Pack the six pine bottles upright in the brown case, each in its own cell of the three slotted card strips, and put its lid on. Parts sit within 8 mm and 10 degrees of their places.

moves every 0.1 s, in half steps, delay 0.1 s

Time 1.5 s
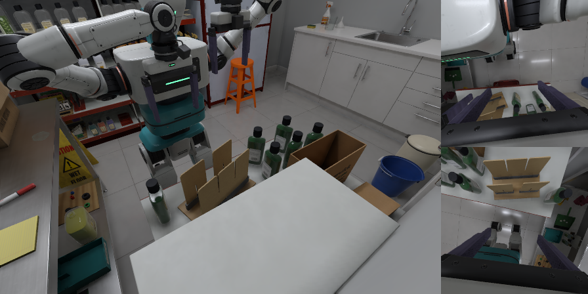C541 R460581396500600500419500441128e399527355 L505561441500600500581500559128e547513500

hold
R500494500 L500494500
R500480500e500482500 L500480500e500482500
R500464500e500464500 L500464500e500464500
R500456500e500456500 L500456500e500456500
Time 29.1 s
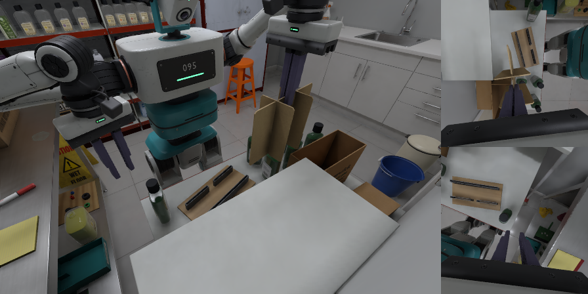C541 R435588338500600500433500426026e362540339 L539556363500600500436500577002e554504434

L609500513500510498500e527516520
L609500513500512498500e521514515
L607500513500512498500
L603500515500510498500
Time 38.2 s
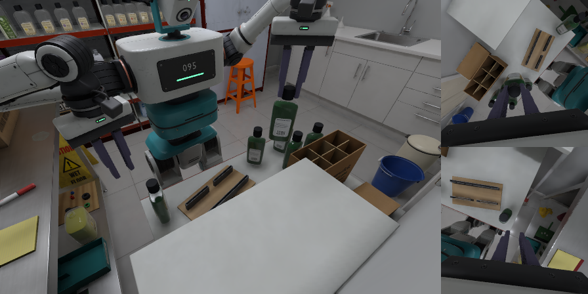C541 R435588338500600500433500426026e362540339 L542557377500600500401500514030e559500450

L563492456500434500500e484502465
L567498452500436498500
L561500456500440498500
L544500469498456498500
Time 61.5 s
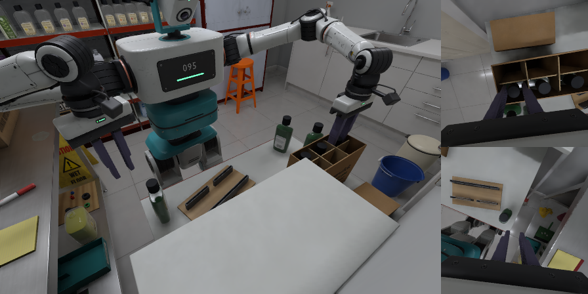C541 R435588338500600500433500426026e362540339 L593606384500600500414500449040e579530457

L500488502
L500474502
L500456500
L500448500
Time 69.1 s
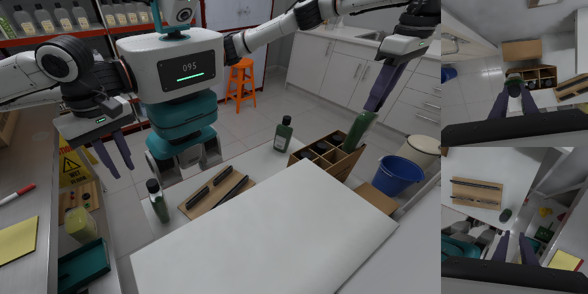C541 R435588338500600500433500426026e362541339 L599567373500600500415500447030e567518438

L500576500
L500586502
L500590502
L500588500
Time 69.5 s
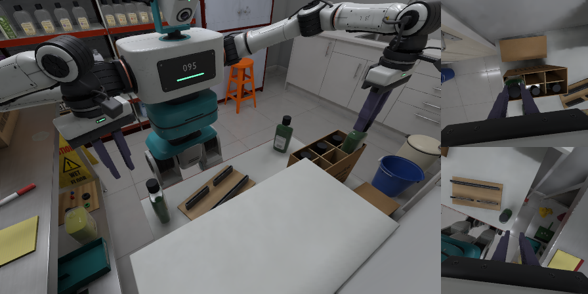C541 R435588338500600500433500426026e362541339 L599585373500600500415500447030e572524443

L498584500
L498576500
L500556500
L500534500
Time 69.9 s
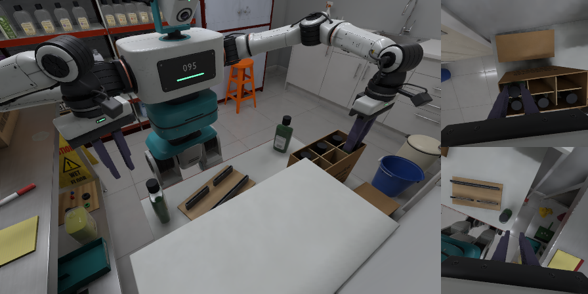C541 R435588338500600500433500426026e362541339 L599603373500600500415500447030e576531444

L500512500
L500502502
L500498502
hold
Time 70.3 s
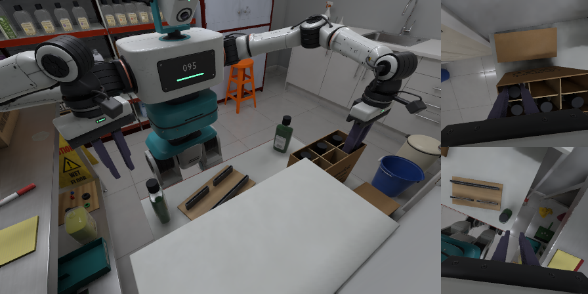C541 R435588338500600500433500426026e362540339 L599606373500600500415500447030e577533444

L500500500500500500510
hold
hold
hold
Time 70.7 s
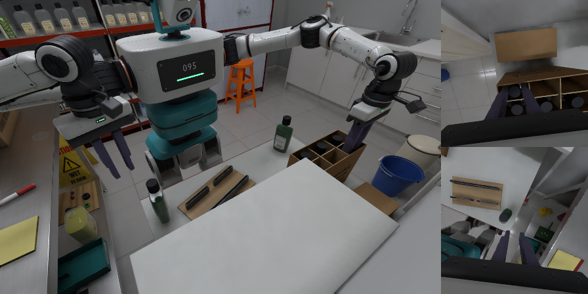C541 R435588338500600500433500426026e362540339 L599606373500600500415500447040e577533445

hold
hold
L500488500
L500474500
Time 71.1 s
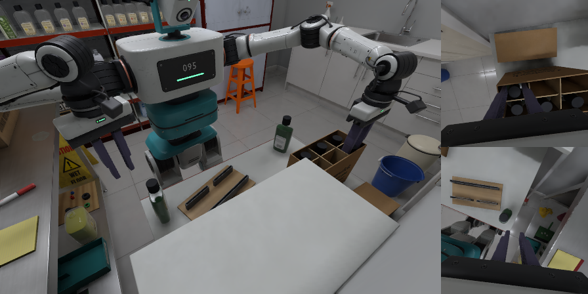C541 R435588338500600500433500426026e362540339 L599606373500600500415500447040e577533445

L500458500
L498448500e490472499
L492456507500508500500
L485474519500518500500
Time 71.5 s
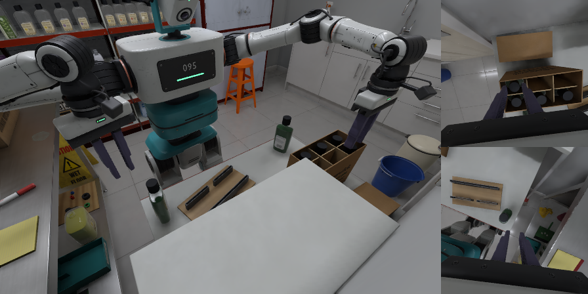C541 R435588338500600500433500426026e362540339 L599596373500600500415500448040e575529445

L470490538500532500500
L454498555500546500511
L441500570500554500500
L433500582502558502518
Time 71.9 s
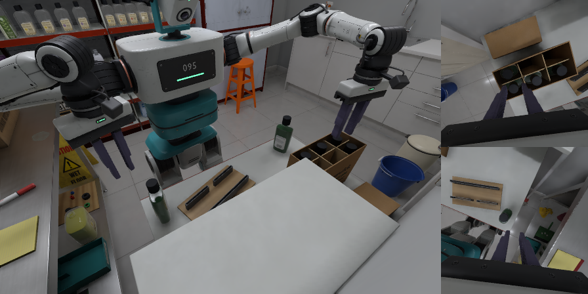C541 R435588338500600500433500426026e362540339 L589594385501600499402501479040e578527460

L428500586502560502500
L428500586502560502500e503510584
L428500586502558502500
L431500584502558502500
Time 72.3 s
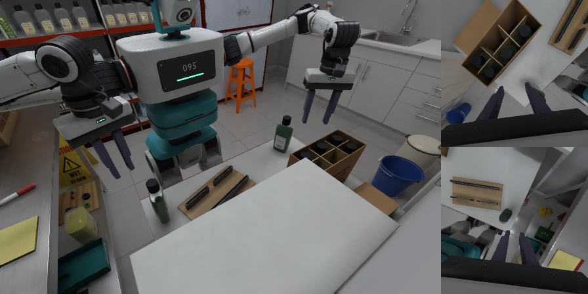C541 R435588338500600500433500426026e362541339 L574594404501600499403501524058e580530479

L437500576502558502500
L446500565502552502500
L461500546502540502500
L476500529502526502500
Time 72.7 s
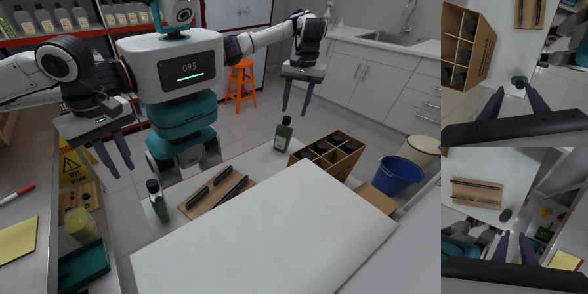C541 R435588338500600500433500426026e362541339 L563594417501600499417501556058e579534490

L489500511
L498502504502502500500
hold
L500500500
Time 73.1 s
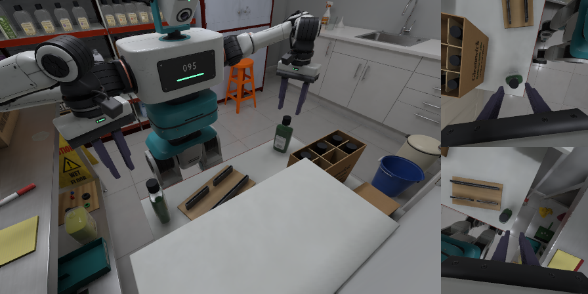C541 R435588338500600500433500426026e362541339 L561594420500600500422500563058e579536492

hold
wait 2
L500514498500502500500
L498528494500504500500e502502496
L498540496e502504500
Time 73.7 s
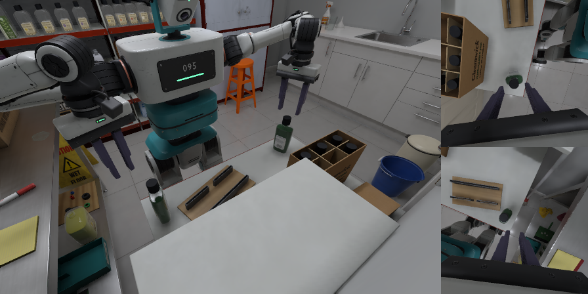C541 R435588338500600500433500426026e362541339 L561595419500600500422500563058e579536492

L500548498500502500500e502508500
L500544500
L500532500
L500518500
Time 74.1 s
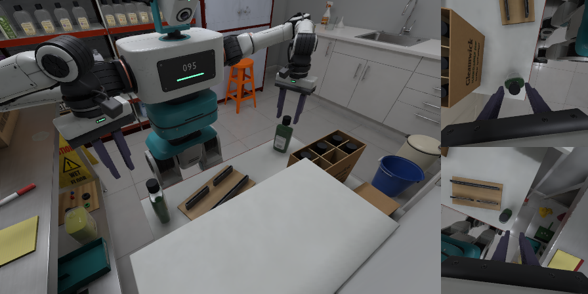C541 R435588338500600500433500426026e362540339 L561605419500600500423500564058e579537491

hold
hold
L500498500500500500468
hold
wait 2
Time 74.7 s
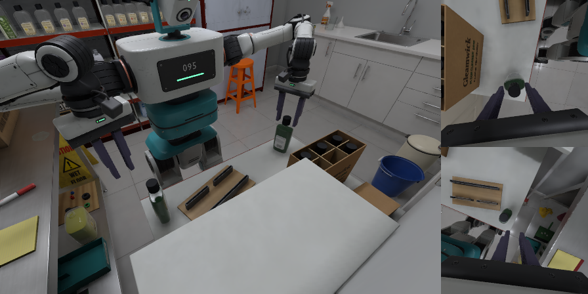C541 R435588338500600500433500426026e362540339 L561607419500600500423500564058e579538491

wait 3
L500500500500500500494
hold
hold
L500490500
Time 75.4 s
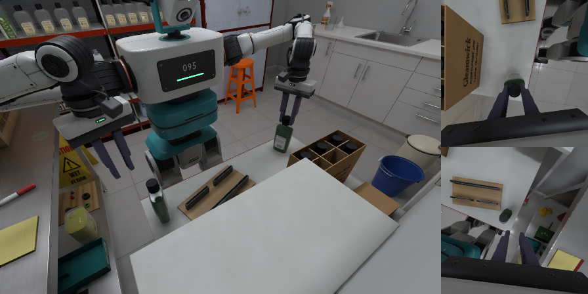C541 R435588338500600500433500426026e362540339 L561607419500600500423500564030e579538491

L500476500
L500454498500498500500
L500432498500494500500
L500412500500484500500
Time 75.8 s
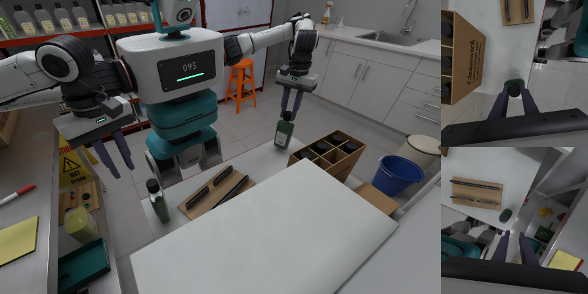C541 R435588338500600500433500426026e362540339 L561600419500600500423500563030e579537491

L500400500500476500500
L500396496500468500500e491458489
L503398490500462498500e487448483
L509402479500460498500e486444473
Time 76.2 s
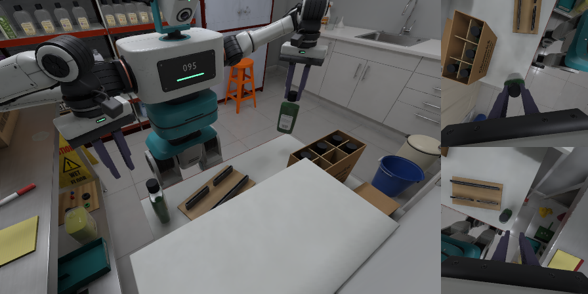C541 R435588338500600500433500426026e362541339 L561578418500600500411500546030e578530490

L516408463500460500500
L524422443500462500500
L531438428498462498500
L535458416498460498500
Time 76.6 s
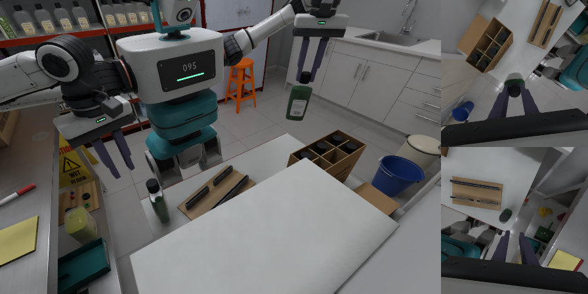C541 R435588338500600500433500426026e362540339 L566558406499600501401499514030e574516476

L538476408498460498500
L540490404500460498500e477474414
L542498404500458498500e474480410
L542500404498458498500e474492406
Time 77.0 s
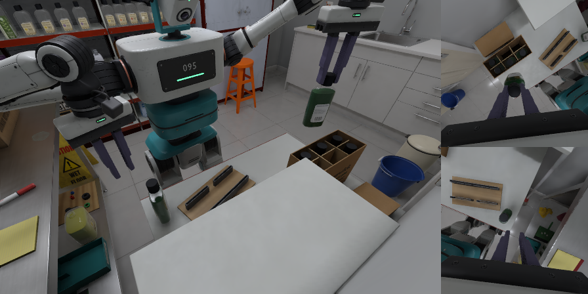C541 R435588338500600500433500426026e362540339 L573555388499600501401499486030e570511462

L540502406498460498500e470502402
L537502416498460498500e464506406
L532500430498464498500
L523500451498474498500
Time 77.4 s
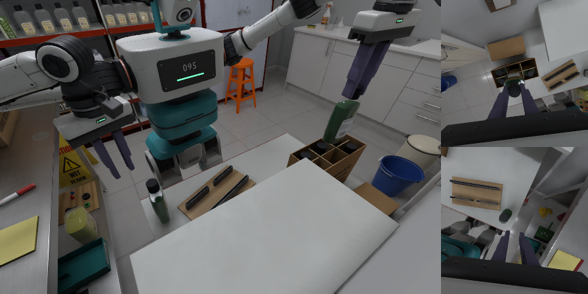C541 R435588338500600500433500426026e362540339 L581555369499600500410499457030e563510440

L514500473500484498500
L509500489500492498500
hold
hold
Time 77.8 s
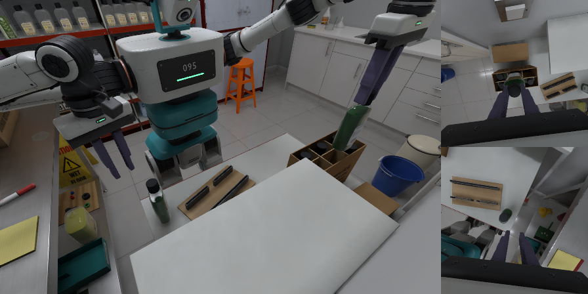C541 R435588338500600500433500426026e362540339 L584555363500600500415500447030e558513429

hold
hold
hold
hold
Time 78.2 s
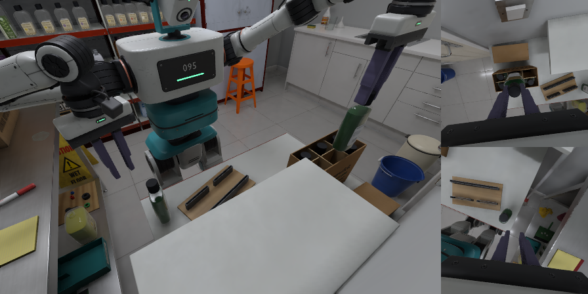C541 R435588338500600500433500426026e362540339 L584555363500600500415500448030e558513429

L498514500
L496532500500502500500
L496536500
L496532500
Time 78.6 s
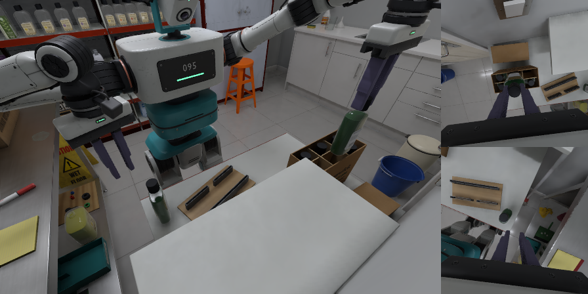C541 R435588338500600500433500426026e362540339 L583561363500600500414500448030e561514432

L498528500
L498528500
L500540500
L500558500
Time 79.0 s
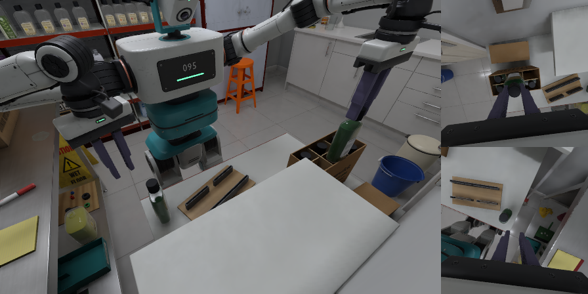C541 R435588338500600500433500426026e362540339 L583567363500600500414500448030e563515434

L500576502
L500586502
L500590500
L500590500e516528505
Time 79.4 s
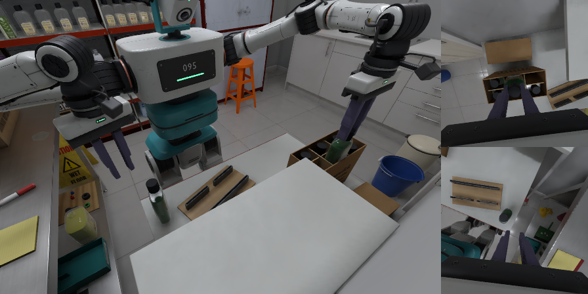C541 R435588338500600500433500426026e362540339 L583587363500600500415500448030e569523437

L498584500
L498576500
L500556500
L500532502
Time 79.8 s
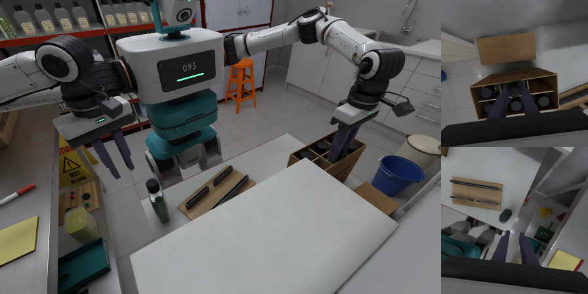C541 R435588338500600500433500426026e362541339 L583603363500600500414500448030e571528437

L498512502
hold
hold
hold
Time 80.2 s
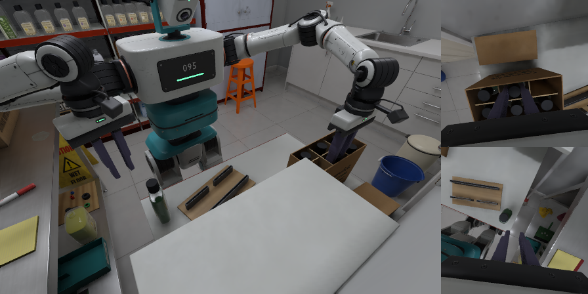C541 R435588338500600500433500426026e362541339 L583606364500600500414500448030e572529437

L500500498500500500510
hold
L500500500
hold
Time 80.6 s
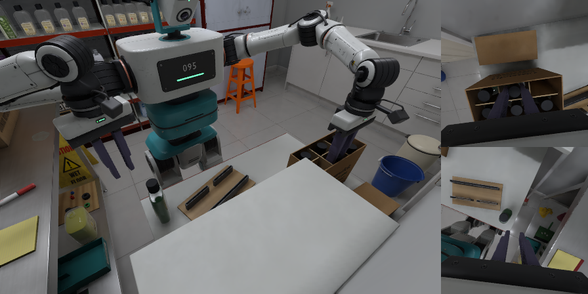C541 R435588338500600500433500426026e362541339 L583606363500600500414500448040e572530437

hold
hold
hold
hold
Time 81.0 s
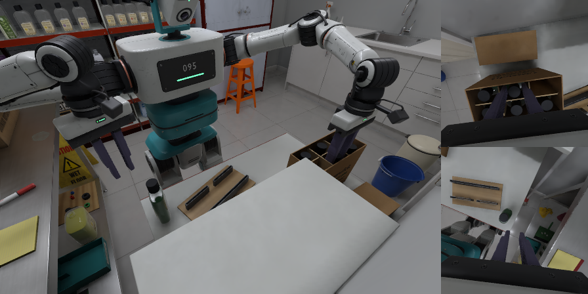C541 R435588338500600500433500426026e362541339 L583606363500600500414500448040e572530437

L500490500
L500474500
L500452500
L498436500500502500500
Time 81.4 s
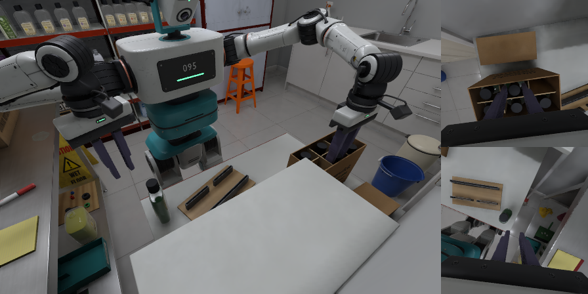C541 R435588338500600500433500426026e362541339 L583602363500600500415500448040e572529437

L490438497500506500500
L478448497500512500500
L456470493500522500500
L435486490500532500510
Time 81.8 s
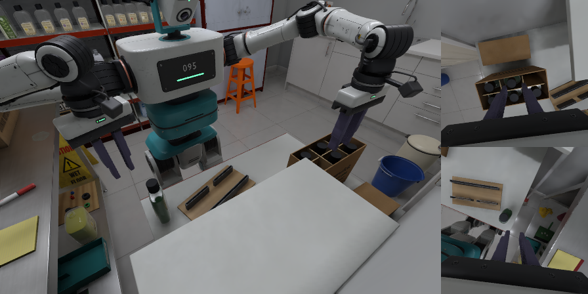C541 R435588338500600500433500426026e362541339 L579589363500600500411500454040e570524437

L413496484500538500500e485482487
L401500482500542500518
L395500483502542500500
L395500483502542502500
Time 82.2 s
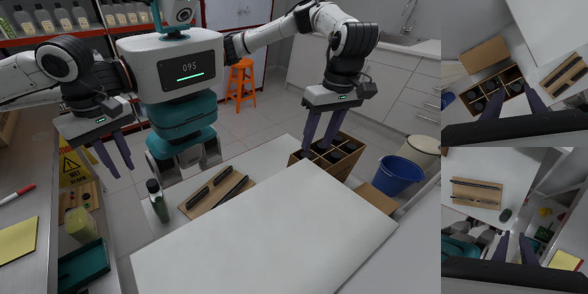C541 R435588338500600500433500426026e362540339 L560589360501600500402501483058e567520435

L395500483500542502500
L395502481500542502500
L395500483500542502500
L395500483500542500500e460492459
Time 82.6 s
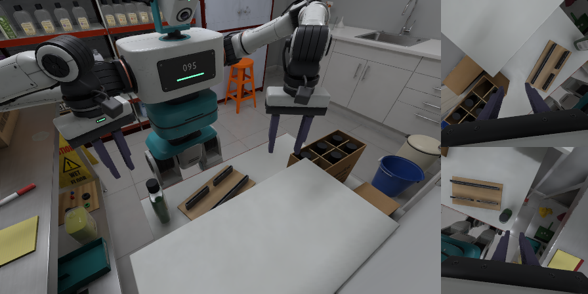C541 R435588338500600500433500426026e362540339 L536589356500600500401500515058e561519428

L395500481500542500500e455492457
L393500481500542502500e453498457
L395502483500542502500
L397500483500542502500
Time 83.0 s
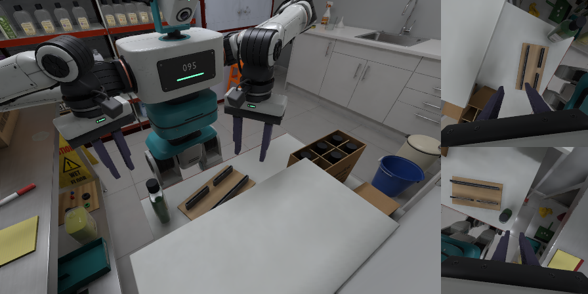C541 R435588338500600500433500426026e362541339 L510589352500600500413500550058e548518416

L409498484500540500500
L423500487500536500500
L446500491498526502500
L468500494498516502500
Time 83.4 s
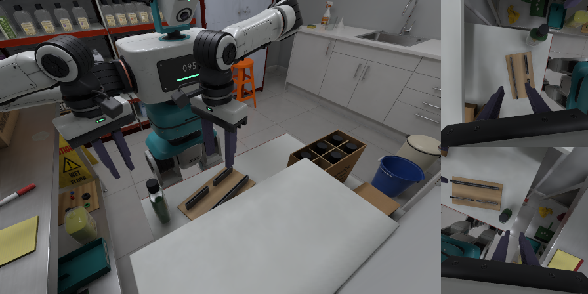C541 R435588338500600500433500426026e362540339 L493589349500600500429500571058e538519408

L486500497500508502500
hold
L500500500500500500500
hold
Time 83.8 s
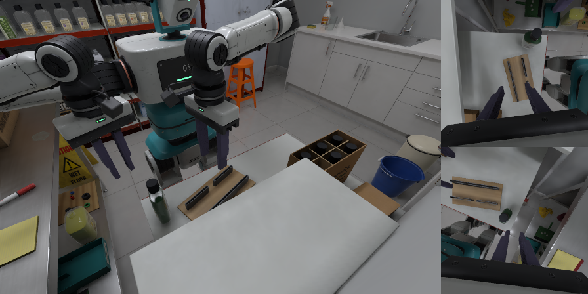C541 R435588338500600500433500426026e362540339 L491589348500600500432500573058e537520408

B500500499
B500500491
B500500477
R498500500 L498500500 B500500462
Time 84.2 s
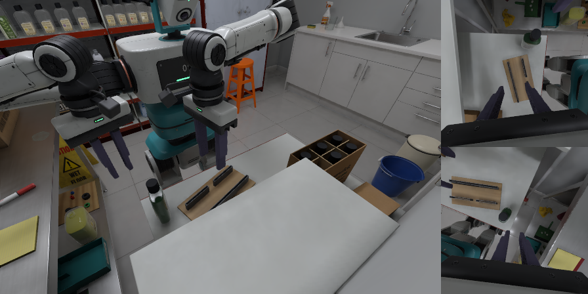C541 R432588339500600500430500428026e359540341 L488589347500600500434500575058e536519405

R496500500 L496500500 B500500448
B500500439
L498500500 B500500433
B500500432
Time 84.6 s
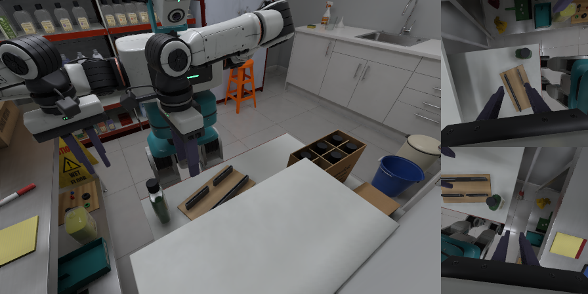C541 R415588343500600500420500440026e346541354 L472589343500600500447500584058e530520394

B500500435
B500500443
B500500454
B500500468
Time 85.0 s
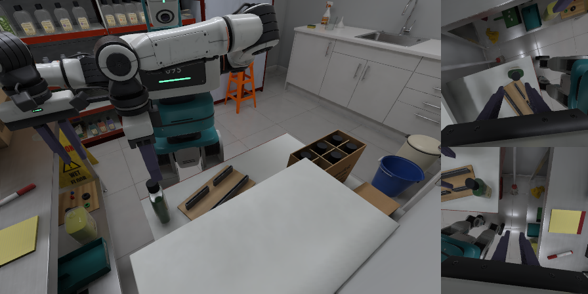C541 R395588352500600500410500457026e328541380 L451589340500600500465500594058e516520377

L502500500 B500500483
R502500500 L504500500
hold
hold
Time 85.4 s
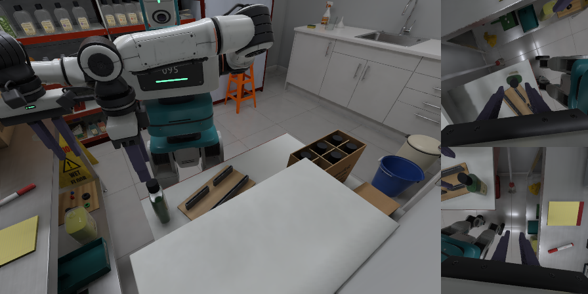C541 R392588354500600500408500460026e326541384 L448589340500600500468500595058e514519376

hold
L500502500
L504510500500496500500
L506520500500494500500
L504524500500496500500
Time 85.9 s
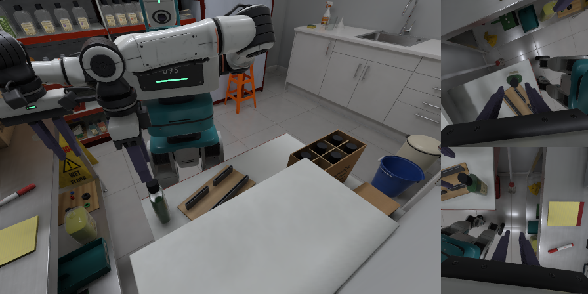C541 R392588354500600500408500460026e327541384 L448590340500600500466500594058e515520375

L502524498
L500514498
hold
hold
